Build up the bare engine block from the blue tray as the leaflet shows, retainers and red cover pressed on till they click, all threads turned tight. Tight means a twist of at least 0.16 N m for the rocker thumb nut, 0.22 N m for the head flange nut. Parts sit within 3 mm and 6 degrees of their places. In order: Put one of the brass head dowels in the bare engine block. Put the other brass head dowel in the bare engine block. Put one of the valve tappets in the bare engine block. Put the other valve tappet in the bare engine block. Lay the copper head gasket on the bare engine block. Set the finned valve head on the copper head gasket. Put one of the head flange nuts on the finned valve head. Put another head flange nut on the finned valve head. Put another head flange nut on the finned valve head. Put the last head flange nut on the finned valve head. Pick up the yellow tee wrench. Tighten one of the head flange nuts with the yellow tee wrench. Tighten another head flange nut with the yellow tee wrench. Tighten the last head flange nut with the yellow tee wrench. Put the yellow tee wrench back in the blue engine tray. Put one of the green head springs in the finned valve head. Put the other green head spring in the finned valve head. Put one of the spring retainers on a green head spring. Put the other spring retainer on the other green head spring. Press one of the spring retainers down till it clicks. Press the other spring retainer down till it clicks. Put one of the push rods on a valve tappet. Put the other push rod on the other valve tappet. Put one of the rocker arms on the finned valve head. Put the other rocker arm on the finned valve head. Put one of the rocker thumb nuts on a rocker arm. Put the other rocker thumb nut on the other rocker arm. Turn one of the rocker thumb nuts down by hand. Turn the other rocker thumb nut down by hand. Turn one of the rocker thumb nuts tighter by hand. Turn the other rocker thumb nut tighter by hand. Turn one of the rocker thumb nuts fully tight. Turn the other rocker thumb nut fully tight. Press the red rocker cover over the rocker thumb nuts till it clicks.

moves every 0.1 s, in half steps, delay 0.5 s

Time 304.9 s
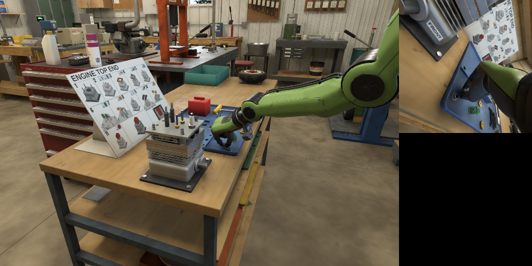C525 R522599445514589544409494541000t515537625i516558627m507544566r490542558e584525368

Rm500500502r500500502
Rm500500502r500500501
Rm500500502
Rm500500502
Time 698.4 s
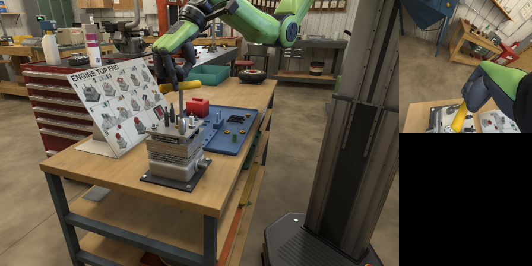C525 R486534389500600500420500440000t521544580i517547624m506543575r490540566e558508449

R552502517500494500500
R554502493500488500500i499503501
R550500472502482499500
R534500456502480499500
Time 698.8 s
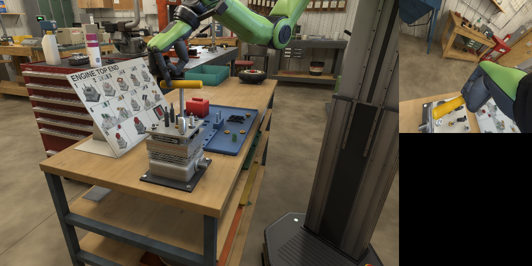C525 R483533399500600500413500450000t521544580i517547624m506543575r490540566e557510455

R518500444500480500500
R496500442500486500500
R475500449500492500500i500499500
R459500463500500500500
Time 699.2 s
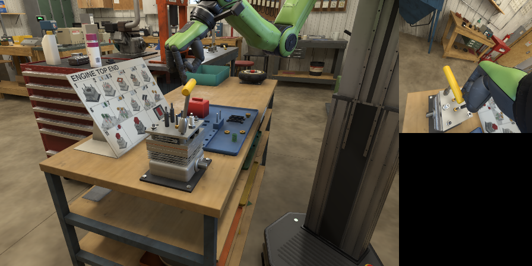C525 R493534403500600499415499448000t521544580i517548625m506543575r490540566e564516460

R450500480500506500500
R447498504500512500500
R449498525500516500500i500501500
R463500541498518501500
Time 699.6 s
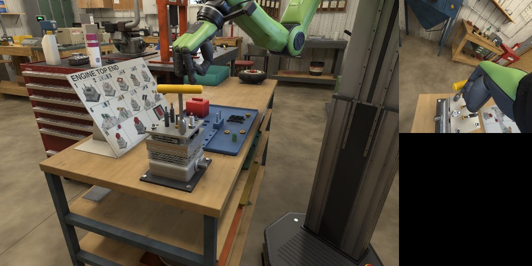C525 R497534393500600500423500437000t521544580i517549625m506543575r490540566e566514452

R479500553499518503500
R503502556500514500500i499503501
R523500552500510500500i499504502
R540500540
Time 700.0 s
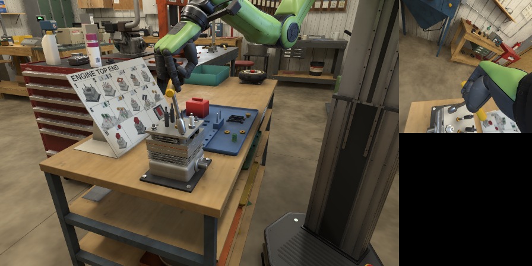C525 R487534388500600500421501439000t521544580i517547624m506543575r490540566e559508448

R552502523500498500500i499500500
R554502499502488499500i501496499
R552500479502482499500i501496499
R538500461500480500500i501496499
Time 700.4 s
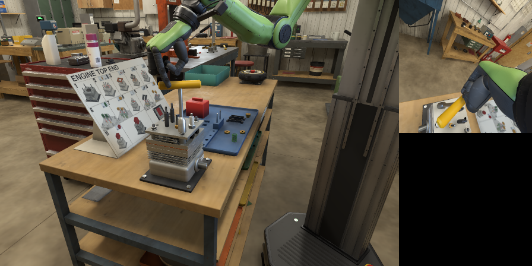C525 R483534399500600500413500450000t521544580i517549625m506543575r490540566e558511457

R523500447499482498500i500497499
R501500443499484498500
R482500445500490500500
R464500459
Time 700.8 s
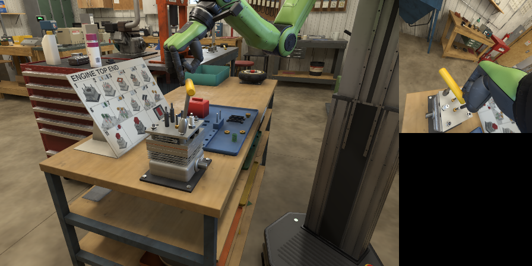C525 R492534403500600500415500448000t521544580i517550625m506543574r490540566e564515460

R452500473500504500500
R444500497500510500500i500501500
R447500519500514500500
R460500538498518501500
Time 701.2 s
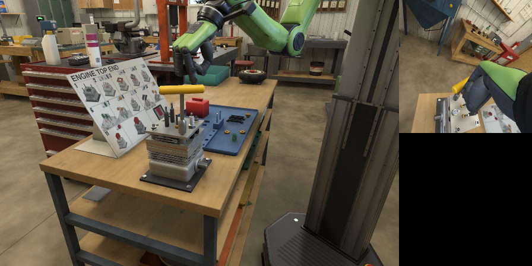C525 R497534394500600500422500437000t521544580i517546624m506543574r490540566e566514453

R474498550498518501500i499504502
R497500556500516500500i499505502
R515500554500512500500i499503501
R535502543
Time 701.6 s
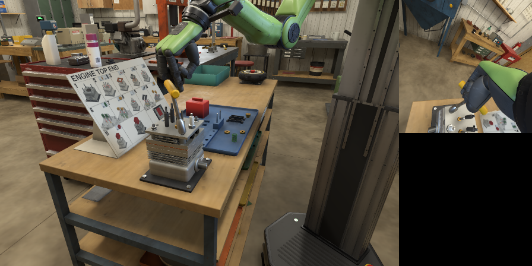C525 R486534389501600500420501440000t521544580i518545623m506543574r490540566e558507449

R547500529500498500500i500501500
R554500506500490500500i499500500
R554502485500484500500
R543502465500482500500i499501500
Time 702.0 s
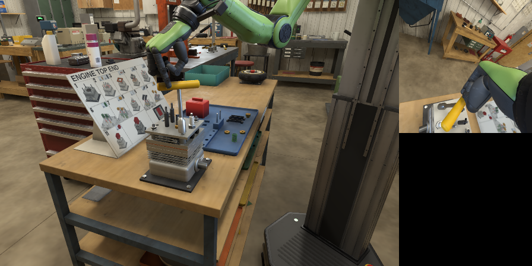C525 R482534397500600500414500449000t521544580i517547624m506543575r490540566e557509454

R528500451501480497500
R508500445501482497500i500499500
R489500445500488500500i500499500
R468500453i500499500
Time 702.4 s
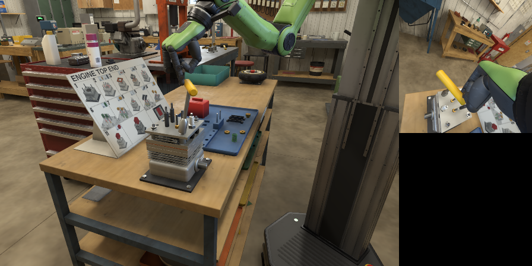C525 R491534403500600500414499449000t521544580i517548625m506543574r490540566e563515460

R454500468500502500500i500499500
R446500490500508500500
R447500511498514501500
R456498533498518501500
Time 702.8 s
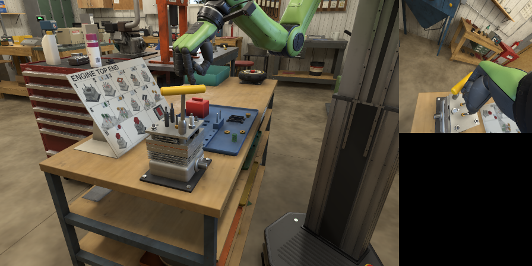C525 R497534395500600500422500438000t521544580i517549625m506543574r490540566e567514453

R469498548498518501500
R490500556501516502500i499502501
R509502556500512500500
R530502547500508500500
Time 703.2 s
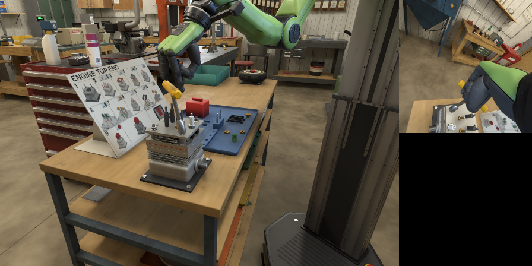C525 R487534388501600500421501439000t521544580i517546624m506543574r490540566e558507449

R544500534500502500500i499502500
R552500513502494499500
R554502491502486499500
R547502470500482500500i499503501
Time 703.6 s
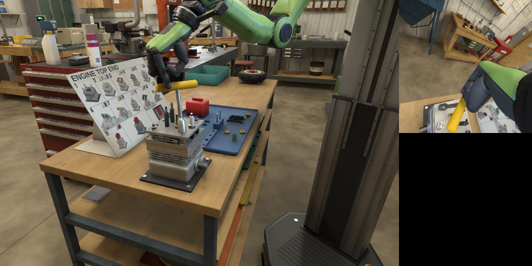C525 R483534398500600500414500449000t521544580i517548624m506543574r490540566e558510456

R535500453500480500500
R514500445500482500500i499503501
R497500444500486500500
R493500464500492500500
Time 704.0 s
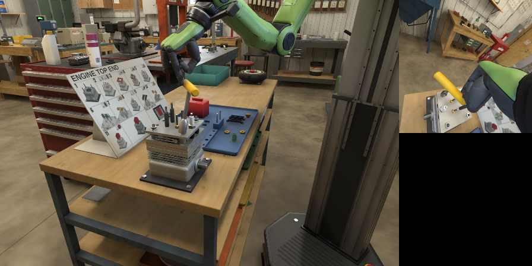C525 R490534404500600499414500450000t521544580i517547624m506543574r490540566e563515460

R498500486i500499500
hold
R503498501500500500500i500499500
Ri500499500
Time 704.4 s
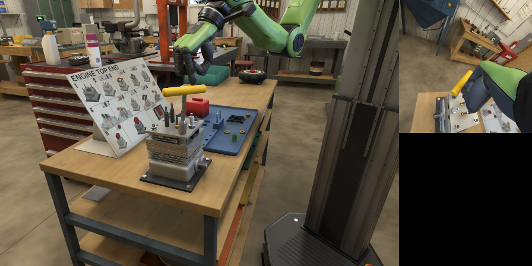C525 R498534396500600500421499439000t521544580i517550625m506543574r490540566e567515454

R497500497
R479502486
R461500477500502500500
R458500482500504500500
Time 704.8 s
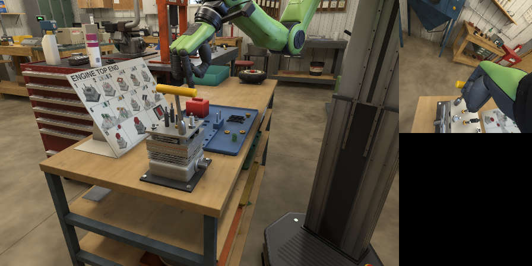C525 R497534391500600500423500436000t521544580i517549625m506543574r490540566e566513451

R468500491500506500500
R487494500
R503484503
R507470502
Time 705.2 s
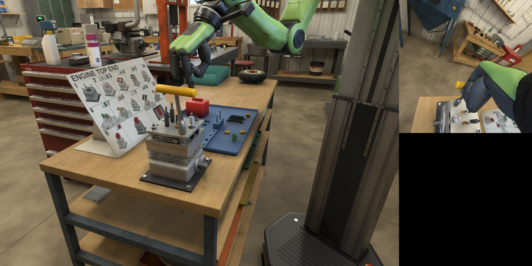C525 R495534390500600500423500436000t521544580i517547624m506543574r490540566e565512450

R504456501500498500500
R500450500
R499452498500500500500
R498464501
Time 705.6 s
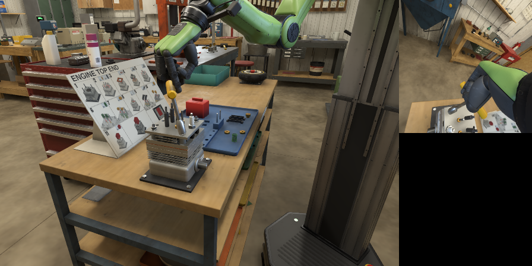C525 R489534387500600500422500438000t521544580i517547624m506543574r490540566e560508448

R500480500
R500492500
hold
hold
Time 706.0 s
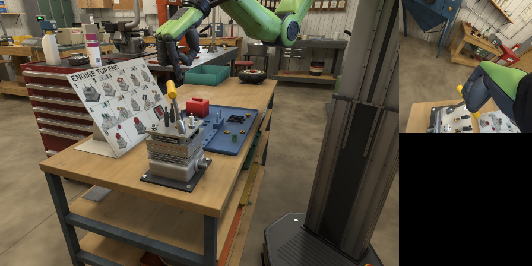C525 R490526388500600500422500437000t521544580i517548624m506543574r490540566e559507447

hold
Rt500501502i500503501
Rt499498518i499518504m500501511r500499505
Rt496481538i500538504m499510532r499501525
